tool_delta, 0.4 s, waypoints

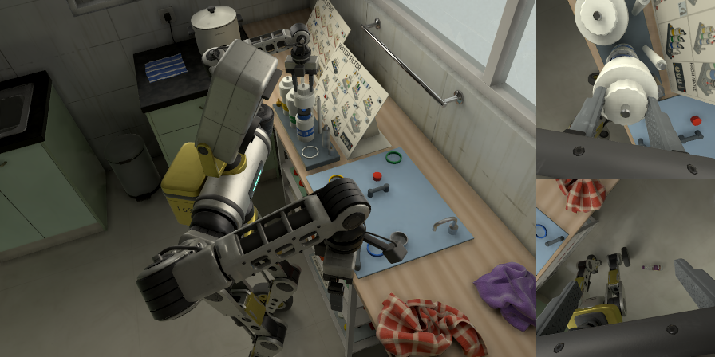R 54 679 368, 0 100 0, -26 0 -96, 110. L 24 885 1243, 1 100 0, 97 -1 -26, 46. Base. Camera 1158, -9 74 67, 99 12 0

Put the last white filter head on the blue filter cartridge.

R500500500 L502494521500500497495 B500500500
